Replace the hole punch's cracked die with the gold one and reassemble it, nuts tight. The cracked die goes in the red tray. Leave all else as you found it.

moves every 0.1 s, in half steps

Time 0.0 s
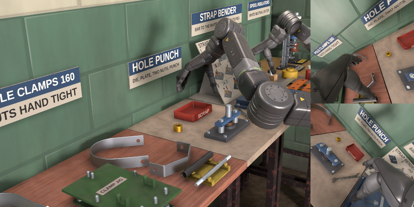C519 R603596628500600500408500538096t515488623i521606624m504606625r487607622l472604602e678578669 L533590556500600500592500462096t515512623i521394624m504394625r487393622l472396602e572579479

R501498498 L501498498
Lm500502500
Li498500500m500519499r500511501l500502501
Li496500500m500544485r500542494l502524507
Li495500500m501555462r502564467l506554496
Lm502542456r503552448l507562468
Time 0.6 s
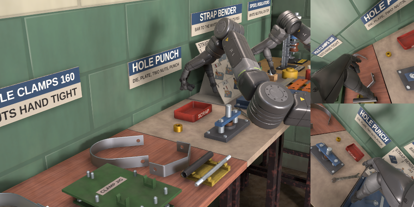C519 R603596628500600500408500538096t515488623i521606624m504606625r487607622l472604602e678578669 L533590557500600500592500462076t515512623i517395624m505447600r488449604l476436606e572579479

Li498500500m502519468r502523455l504538454
Lm501504487r501503476l502512463
Lm501501494l500499483
Li500501500m500500495r500500496l501500495
L504500501500502500500t500494501i500506501l500500498
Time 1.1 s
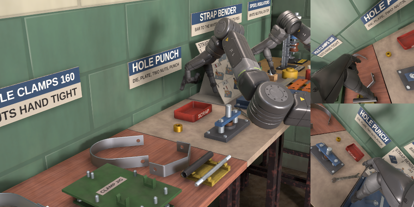C519 R603596628500600500408500538096t515488623i521606624m504606625r487607622l472604602e678578669 L533590557500600500592500462071t515512623i516395624m506456576r490460568l478461561e572579479

L507504504500506500500t500489501i500511501m500500498
L512510510500512500500t500488501i500515498l500500499
L516514515500516500500t500489499i499514492
L521518519500520500500t500489494i500513485
L525522524502524501500t500487485i501511485
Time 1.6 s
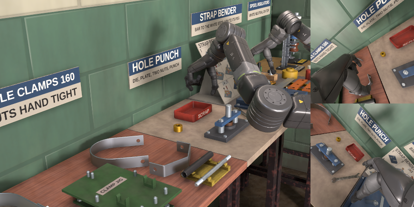C519 R603596628500600500408500538096t515488623i521606624m504606625r487607622l472604602e678578669 L537593561500600499587500450040t515493621i515419614m506456574r490460566l478461560e571581480

L529526529502530501500t500489484i501510491
L531528532500534500500t500491488i501510497
L534532536500534500500t501490494i500506499
L535532537501534498500t502490498i501505500
L534534536501534498500t501496500i501505500
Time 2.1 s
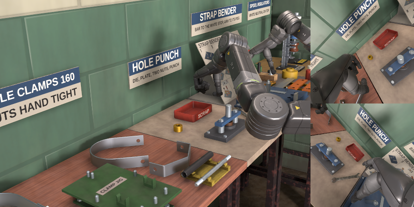C519 R603596628500600500408500538096t515488623i521606624m504606625r487607622l472604602e678578669 L545602570500600500569500428018t517477606i517430608m506456574r490460566l478461560e570588481

L534532536500536500500t500499500
L534534536500536500500i500502500
L533532533502534501500t500497500
L530536531502528501500t501496500
L528542530500524500500t500498499i500503499e500522512
